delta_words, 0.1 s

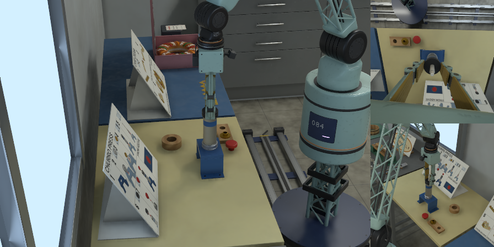R 73 907 1669, 0 100 0, -1 0 -100, 56. Base. Camera 1993, -1 50 87, 100 2 0

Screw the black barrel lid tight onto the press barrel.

R right 1 cw 20 close 10 B500500500
